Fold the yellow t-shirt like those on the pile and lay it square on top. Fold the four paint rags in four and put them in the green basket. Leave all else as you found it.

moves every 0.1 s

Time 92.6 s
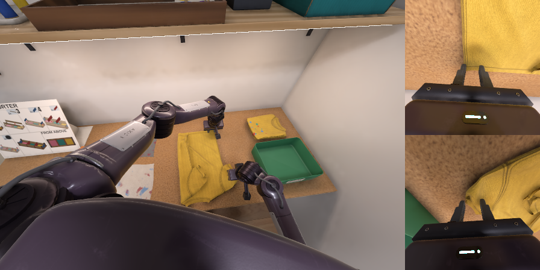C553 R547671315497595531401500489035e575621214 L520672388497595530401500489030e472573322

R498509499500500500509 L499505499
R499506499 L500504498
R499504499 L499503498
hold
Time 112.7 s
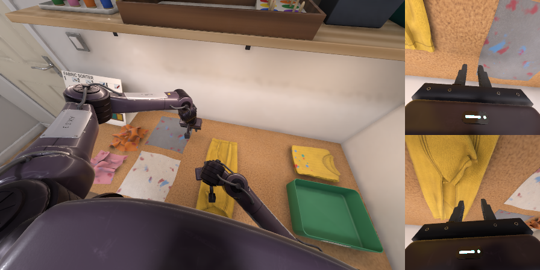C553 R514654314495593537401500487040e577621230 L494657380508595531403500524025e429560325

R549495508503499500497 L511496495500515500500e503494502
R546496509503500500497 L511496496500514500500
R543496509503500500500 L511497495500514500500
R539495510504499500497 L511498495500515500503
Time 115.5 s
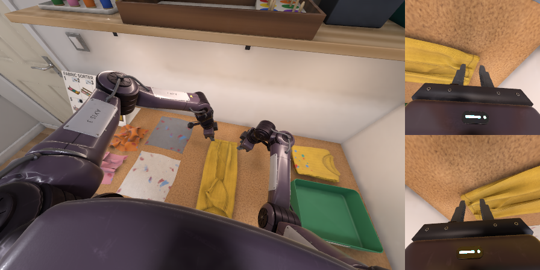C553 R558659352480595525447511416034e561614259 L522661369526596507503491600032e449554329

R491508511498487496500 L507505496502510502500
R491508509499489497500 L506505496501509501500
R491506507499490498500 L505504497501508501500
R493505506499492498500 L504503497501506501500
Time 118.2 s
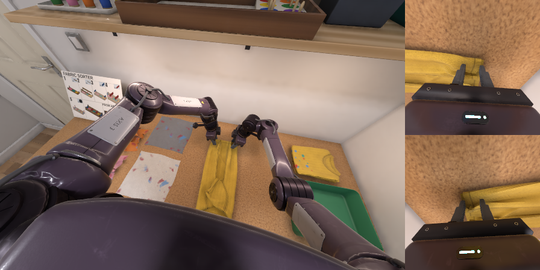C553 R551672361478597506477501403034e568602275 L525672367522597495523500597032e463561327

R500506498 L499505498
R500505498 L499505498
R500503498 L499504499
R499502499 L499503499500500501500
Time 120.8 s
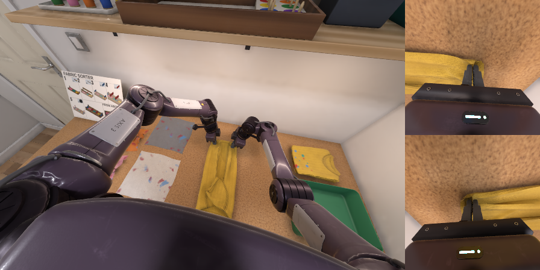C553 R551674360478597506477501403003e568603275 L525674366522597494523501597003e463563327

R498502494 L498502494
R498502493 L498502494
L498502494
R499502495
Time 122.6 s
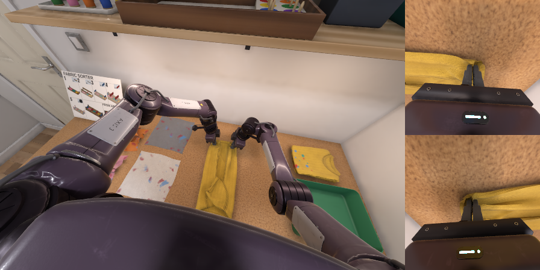C553 R550674358478597506477501403003e568604273 L525674365522597494523501597003e461562327

R499494495 L498495495
R499490495 L498490494
R499486494 L498486495
R500485494 L498485495e497490502
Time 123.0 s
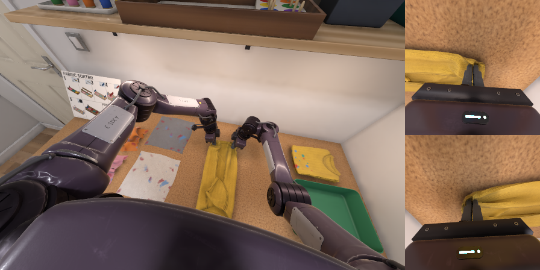C553 R550670357478597506477501403003e567605272 L524670363522597494523501597003e458560328

R500486494 L499486495e498489501
R499488495 L498489495
R499492496 L499492497
R500495497 L499495498
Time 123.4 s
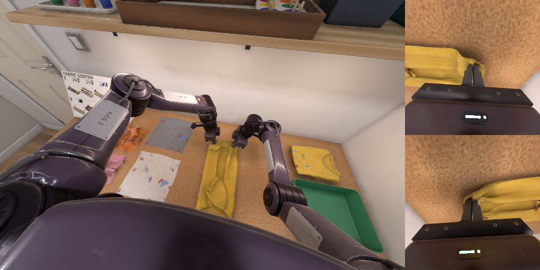C553 R550665355478597506477500403003e564606272 L524665361522597494523501597003e456556329

R500497498 L499497498
hold
hold
hold
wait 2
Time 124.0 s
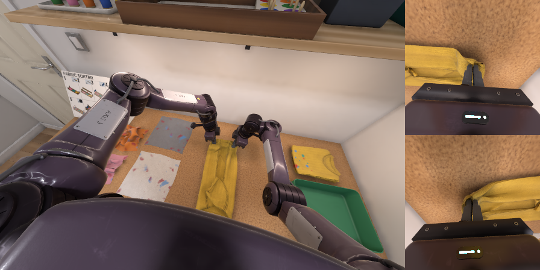C553 R550665355478597505477500403003e564606272 L523665361522597494523501597003e456555329

Re513493506
Re521489510
Re522488510
Re520488509
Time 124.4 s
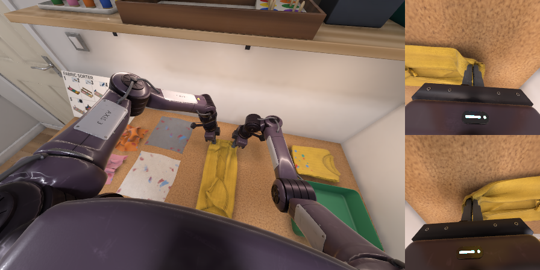C553 R550665355478597506477501403003e570603274 L523665361522597494523501597003e456555329

Re519488508 L500499499
Re518487508
R499498499e521484509
Re517484509
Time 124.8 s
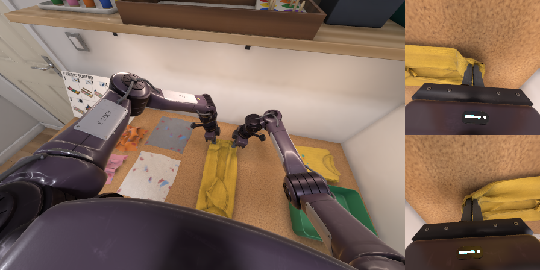C553 R550665355478597506477500403003e578598277 L524665361522597494523501597003e456555329

Re515485508
Re514484508
Re517481509
Re513482509
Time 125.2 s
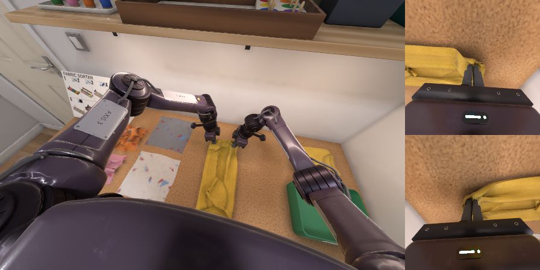C553 R550665355478597505477500403003e583593279 L524665361522597494523501597003e456555329

Re512480510
Re510480509
Re507482508
Re506482508
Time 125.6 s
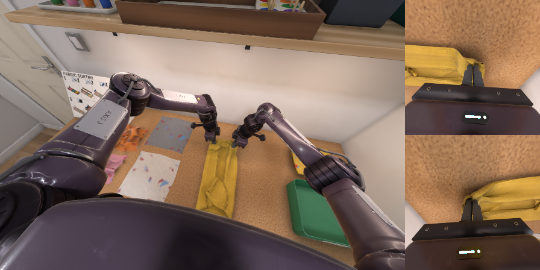C553 R550665355478597506477500403003e589586282 L523665361522597494523501597003e456555329

Re505482508
Re504481508
Re503481508
Re500482508
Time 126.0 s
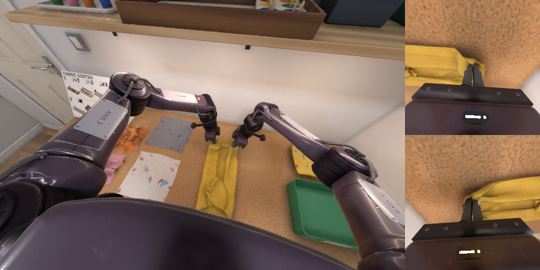C553 R550665355478597505477500403003e592579284 L523665361522597494523501597003e456555329

Re501475510
R501497498 L499498497
R499496495501500500500 L499496496501500500500
R498493493 L499492495502500500500
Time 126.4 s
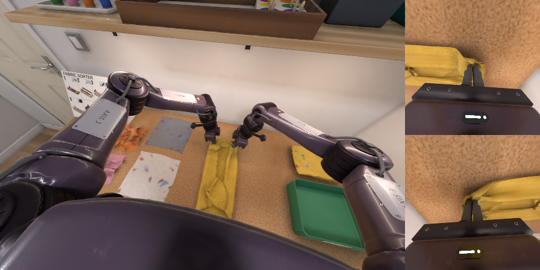C553 R550664354478597506477501403003e595573286 L523664360522597494523501597003e455555329

R498490491502501499500 L498490492502500500500
R498487489503501499500 L498487489502500499500
R498486486503500499500 L497485487503500499500
R497485484503500499500 L496485484503500499500
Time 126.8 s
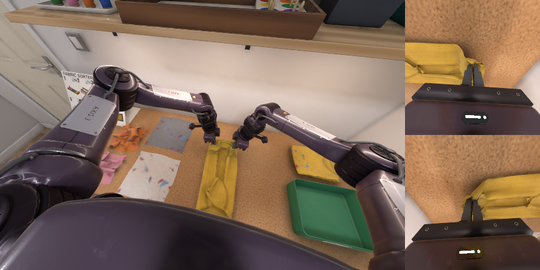C553 R549658349480597511477506403003e601572282 L522658356523597499523496597003e449551329

R496484482503500499500 L496485482503499499500
R495486481503500499500e514492492 L496486481503499499500
R495489480503501500500e513493492 L496488480504500499500
R496490479504501500500e513496490 L495489479504500499500
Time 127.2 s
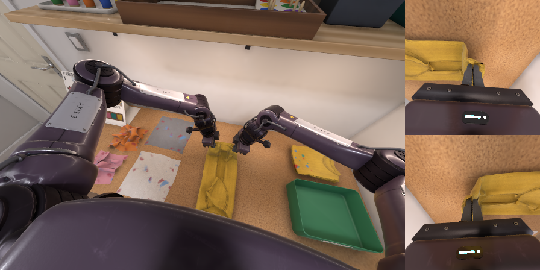C553 R547653341481597516476511404003e608569278 L521653348525597504522490597003e441547329

R495490479504500499500e511499490 L495491478503500499500
R495492479503500499500 L495492479503500499500
R496494481503501499500 L495494481503500500500
R496496484 L496496484502500500500
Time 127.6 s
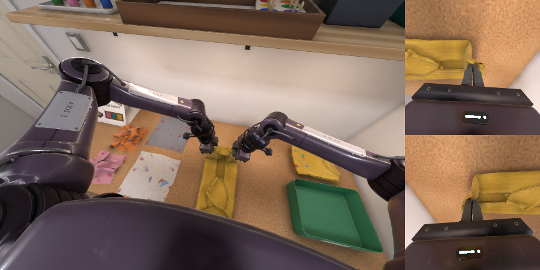C553 R545649333482596521475516404003e613569273 L518650339526596509521485597003e436545328

R497497487502500500500 L497497487502499500500e497497499
R498498491 L498498491e500498500
R499499494 L499499494501500500500e501498500
hold
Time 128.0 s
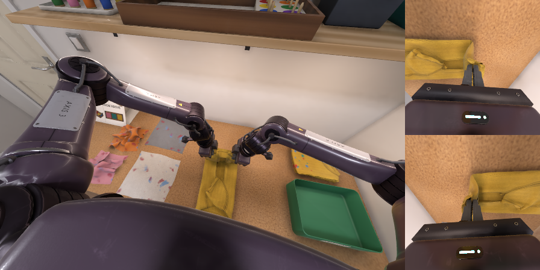C553 R544649330482596522475517405003e615569271 L518649336526596511521484596003e435544328

hold
hold
R499499499501500499500
hold
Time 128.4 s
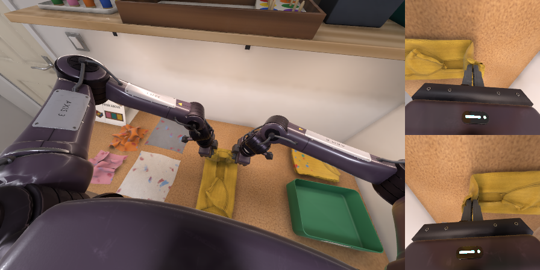C553 R544649330483596523476518405003e615569271 L518649336526596511521484596003e435544328

hold
hold
B499500500
B491500500
B476499500
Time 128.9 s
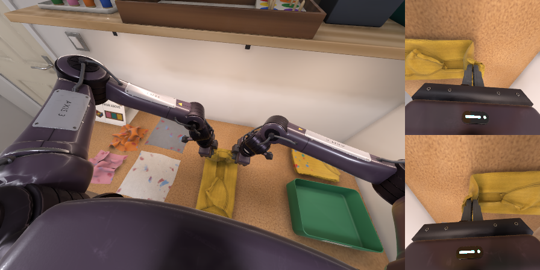C553 R544649329483596522476518405003e614569270 L518649336526596510521484597003e435544326

B461498500
B451498500
B447499499
B450499499
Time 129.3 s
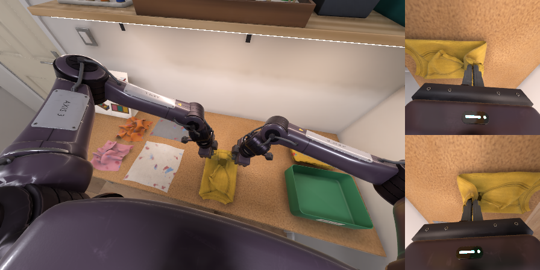C553 R543648329483596523476518405003e614569267 L517649335526596511521483596003e434544324

B459498500
B473499500
B489500500
hold
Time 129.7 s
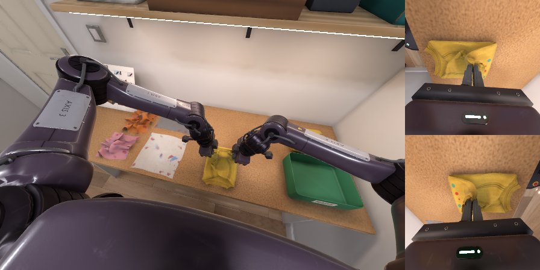C553 R544649331483596523476519405003e615570274 L518649338526596511521483596003e436544330

hold
hold
hold
hold
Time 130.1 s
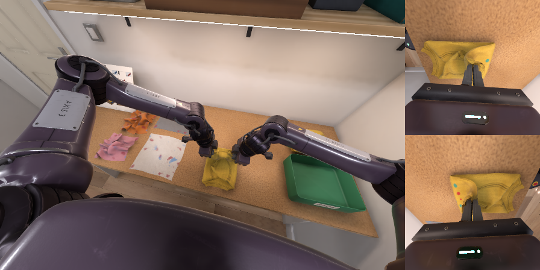C553 R544649329483596522476518405003e615569270 L518649336526596510521484596003e435544327

hold
hold
hold
hold
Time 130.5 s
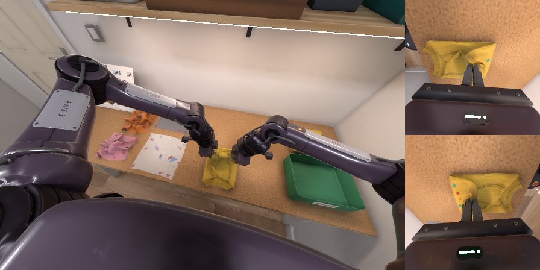C553 R544649330483596523476518405003e615569271 L518649336526596511521484596003e435544328

hold
hold
hold
hold
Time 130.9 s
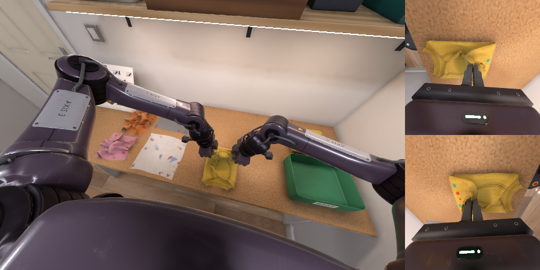C553 R544649330483596523476518405003e615569271 L518649336526596511521484596003e435544328

hold
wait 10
R500500498 L499500498
R499501497 L499501496
R499502494501500500500 L499502494501500500500
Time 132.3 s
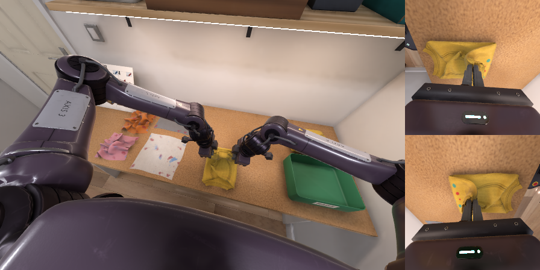C553 R544649329483596523476518405003e615570271 L518649335526596511521484596003e435544328

R499503492502500499500 L498503492502499499500
R499505490502500499500 L498505489502499499500
R497506488503500499500 L497506487502499499500
R497508487503500499500 L497508486502500499500
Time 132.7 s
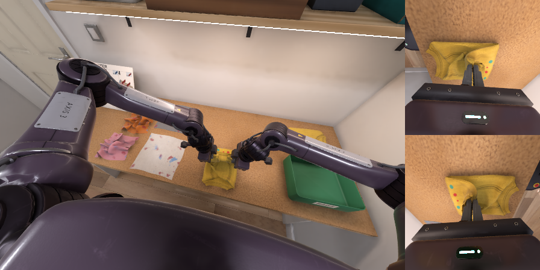C553 R543652325484595526476521405003e616571269 L517652331527595514519481596003e434546328

R497510485503500499500 L497510485503499499500
R497511485503500500500 L497510485503499499500
R498511485504500500500 L497511484503499499500
R498511485504500499500 L497511485504500499500
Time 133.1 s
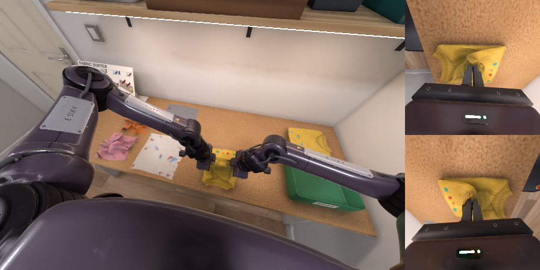C553 R542656319485594530476526406003e618574265 L515656325528594518518476596003e434550328

R497512485504500499500 L497512485504500499500e504509500
R497512486504500499500 L497512486503499499500e504508501
R498513487503501499500 L497513487503499499500
R498512489503501499500 L498512489503500499500e499515498
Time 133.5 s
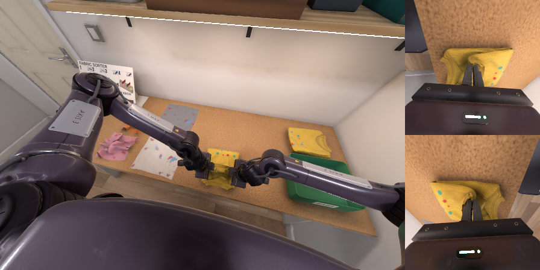C553 R541662314487593535476531408003e619577261 L514662319529593523516471594003e435555328

R498511491503500499500 L498511491503500499500e494519496
R498509493 L498509493e496516496
R499507495502500500500 L499508494502500500500
R499505496 L499505497
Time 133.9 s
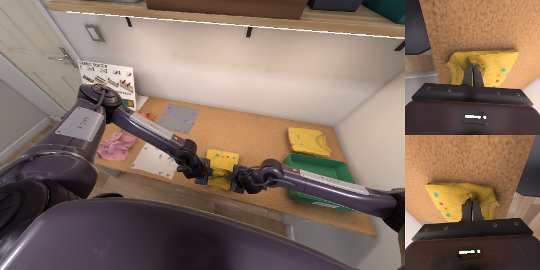C553 R540667311487592538476534409003e619579259 L514667316530592526516468593003e434561327

R499503497501500500500 L499503497501500500500
hold
R500500499
hold
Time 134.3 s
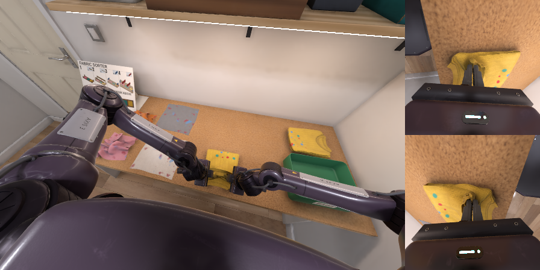C553 R540668310487591539476535409003e619580258 L514668316530592527516467593003e434562327

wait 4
R500500500 L499500500
hold
R499499500
hold
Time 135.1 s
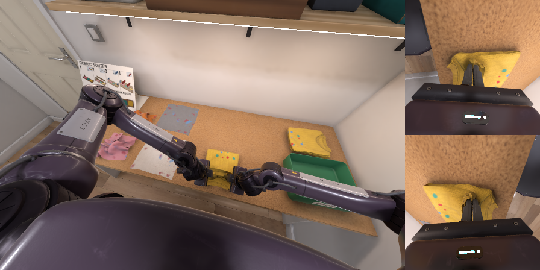C553 R540668310487591539476535409003e619580258 L513668316530592527516467593003e434562326

hold
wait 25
R500500499499500500510 L500499499499500500510
R500499498498500500506 L500499498498500500505
R499499498497500501513 L499499498497500501512
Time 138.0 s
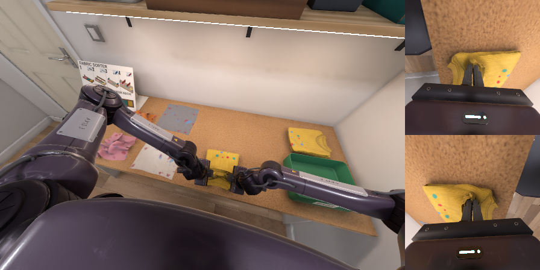C553 R540668310487592537476533409003e619580259 L514667316530592525516469594009e434562326

R498499497496499501500 L499499498496500501500
R499499496496499501519 L499499497495501501508
R499499496495499501500 L499499496494501502500
R499500496493500501504 L499499495494501502516
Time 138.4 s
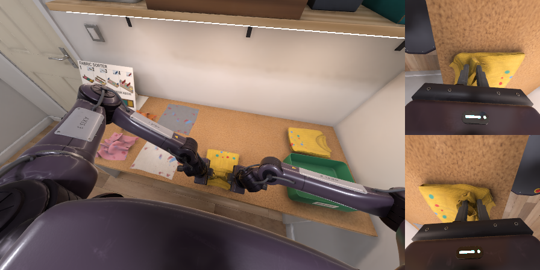C553 R540667309485594531477527406022e618580260 L513667315528594518518476596021e434561327

R499500495492500502500 L499500494493501502500
R499499494493499502504 L499500494493501502504
R499499493493499502500 L499499493493501502500
R498499492493499502500 L498499492493500502500
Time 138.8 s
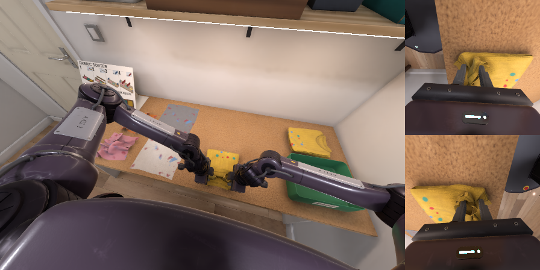C553 R539667307482596519477515404030e617579262 L513667312525597507520487597030e434560327

R498500490495499501500 L497500490495500501500
R498500488 L497501488
R497501486498500500500e500499500 L497501486498501500500e502500500
R496501485e500499500 L497501485
